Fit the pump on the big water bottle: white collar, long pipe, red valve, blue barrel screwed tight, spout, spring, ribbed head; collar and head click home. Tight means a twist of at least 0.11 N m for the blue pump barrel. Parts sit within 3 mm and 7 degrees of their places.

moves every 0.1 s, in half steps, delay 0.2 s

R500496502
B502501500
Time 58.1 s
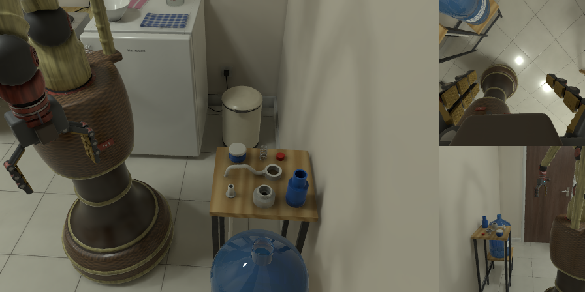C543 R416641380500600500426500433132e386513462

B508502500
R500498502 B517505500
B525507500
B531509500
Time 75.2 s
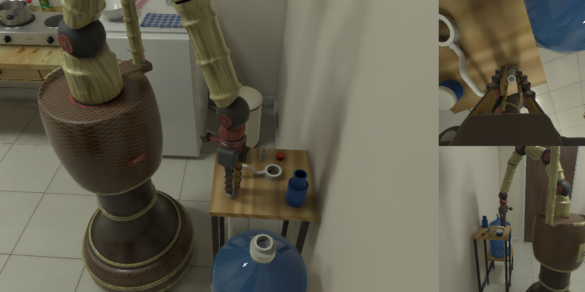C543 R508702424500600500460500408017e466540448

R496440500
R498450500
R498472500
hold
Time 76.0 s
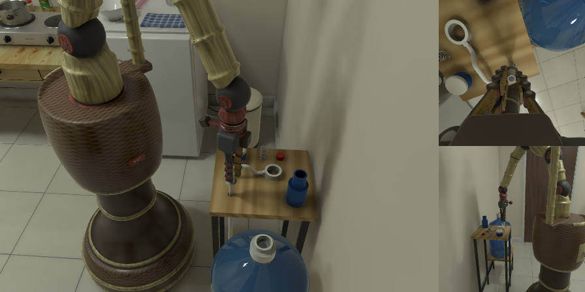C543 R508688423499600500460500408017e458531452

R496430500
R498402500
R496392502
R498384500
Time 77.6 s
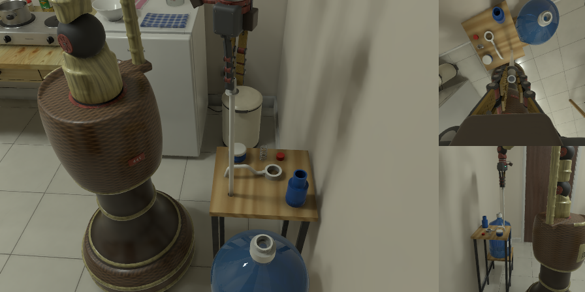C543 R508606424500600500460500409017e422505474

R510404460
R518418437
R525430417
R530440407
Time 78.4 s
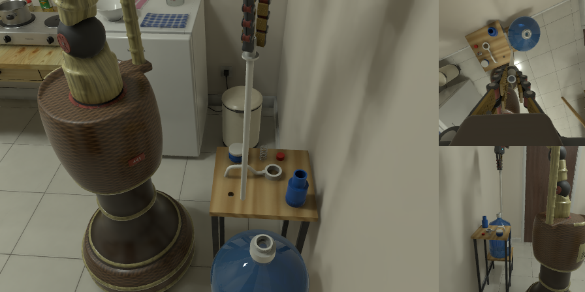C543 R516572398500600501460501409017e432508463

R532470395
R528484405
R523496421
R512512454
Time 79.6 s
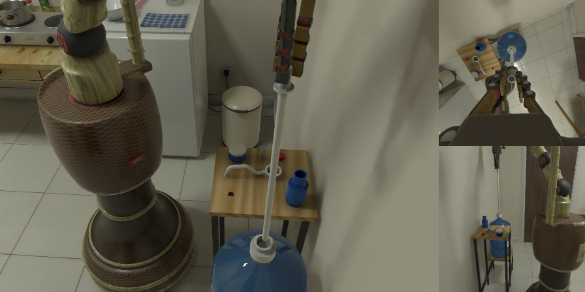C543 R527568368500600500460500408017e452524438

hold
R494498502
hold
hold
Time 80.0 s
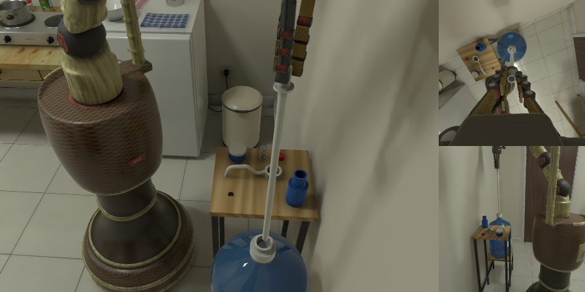C543 R527568368500600500460500408017e452524438

hold
R500502502
R504510502500500502500
R502514502
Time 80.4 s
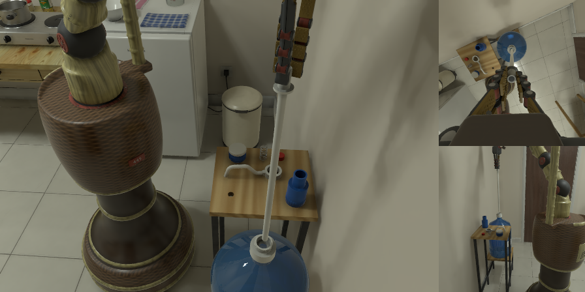C543 R527569368500600500460500408017e452524438

R498518502
R496534502
R494554500
R494578500
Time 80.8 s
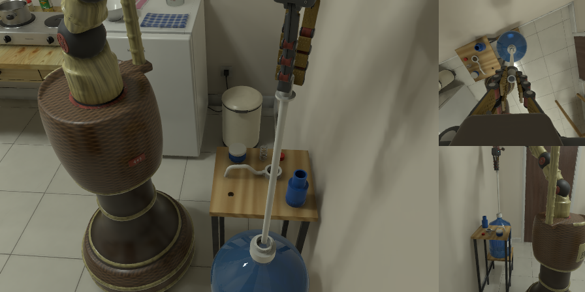C543 R528573368499600500460500408017e452525438

R496594500
R496604500
R496602500
R496602502
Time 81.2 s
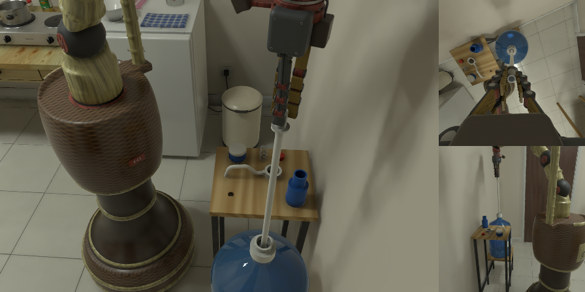C543 R528592368499600500460500408017e451524440

R494600502
R494602502
R496602500
R496602500
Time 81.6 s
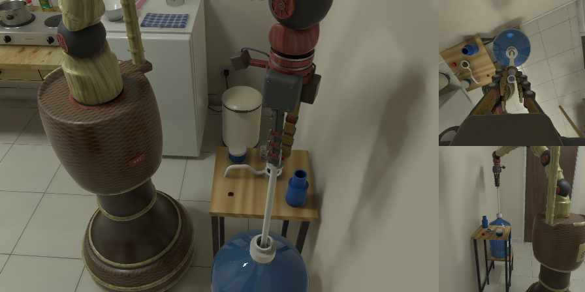C543 R527615368499600500460500409017e451526439

R496602500
R496602500
R496600500
R496600500
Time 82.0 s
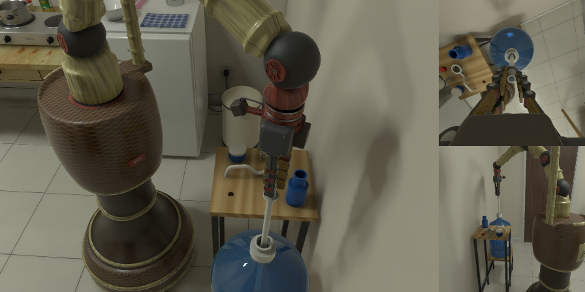C543 R527635368499600500460500409017e455531436

R496602502
R496602502
R496598502
R496578500
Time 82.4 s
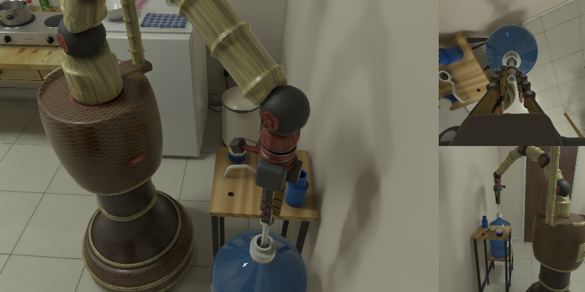C543 R527661368499600500460500409017e460539431

R496556500
R496526500
hold
hold
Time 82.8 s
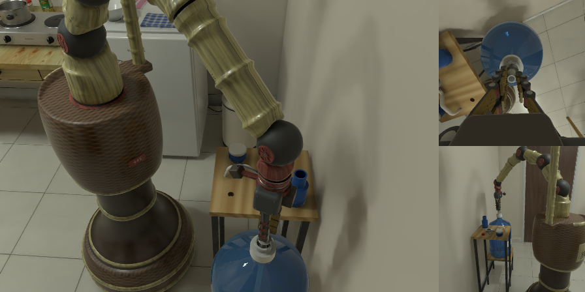C543 R527677368499600500460500409017e464547427

hold
R498498500
Re515506487
R500498500
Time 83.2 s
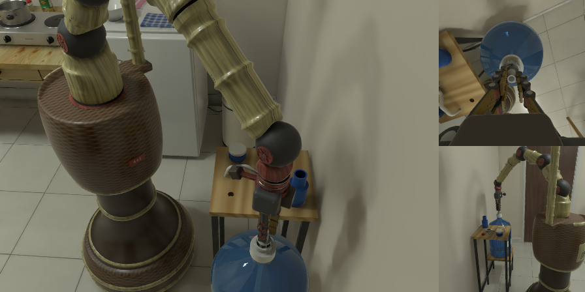C543 R527677368499600500460500409017e464547427

hold
hold
hold
R496500500
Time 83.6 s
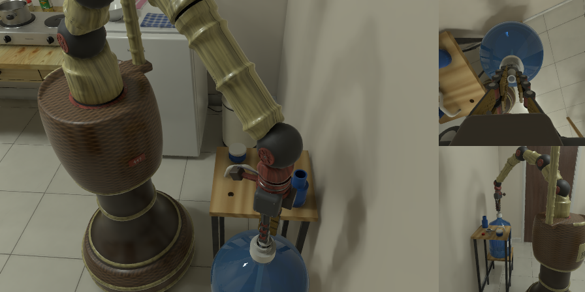C543 R527678368499600500460500409017e465547427

R494506500
R494510502
R496510502
R498512502
R498514500
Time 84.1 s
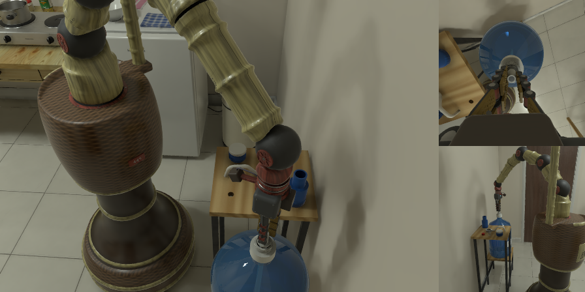C543 R527679368499600500460500409017e465548426

R498514500
R496510500500500498500
hold
hold
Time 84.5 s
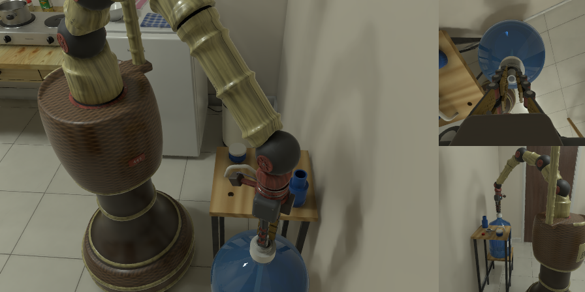C543 R527683368499600500460500409017e466550425

R498498502
R498498502
hold
hold
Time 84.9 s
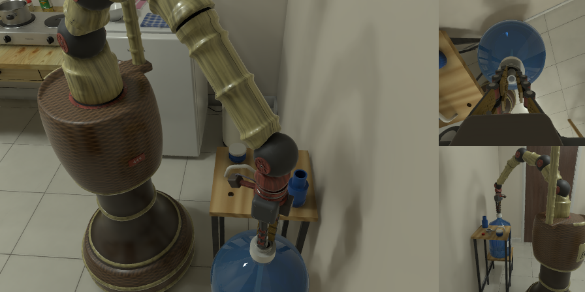C543 R527684368500600500460500409017e466550425

R496496500
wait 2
R496496502500500500510
R496494502500500500507
hold
R498496500
hold
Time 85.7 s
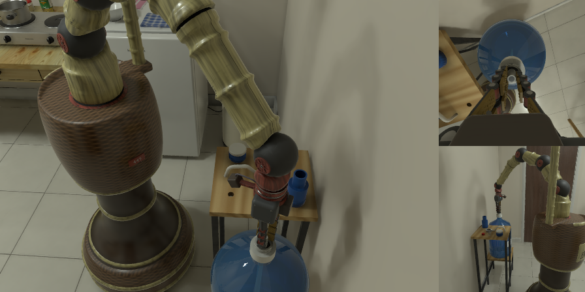C543 R527684368500600500459500409017e466550425

hold
R498496500500500500505
hold
hold
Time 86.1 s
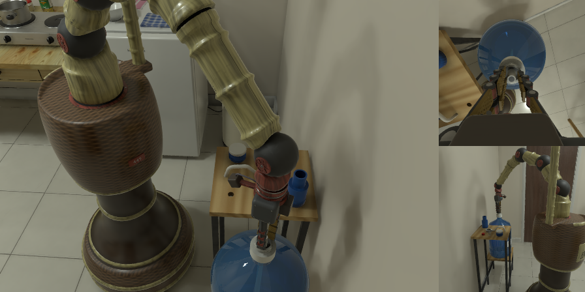C543 R527684368500600500460500409024e466550425

hold
hold
hold
R496492502500500500517
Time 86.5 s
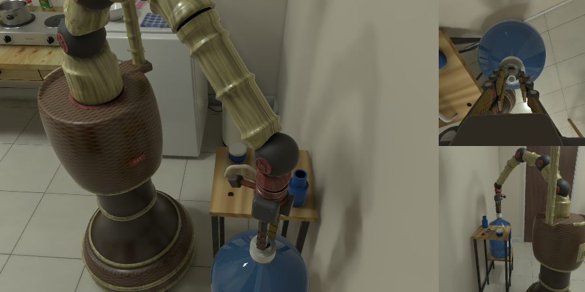C543 R527684368500600500460500409029e466550425

R496472502
R498452506
R505450526
R510464554
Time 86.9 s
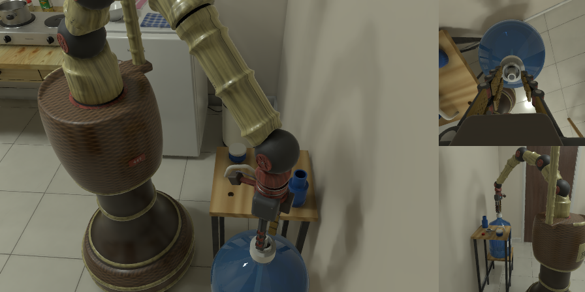C543 R527682368499600500460500409039e465549426

R519480581
R522492597
R524500603
R524504603
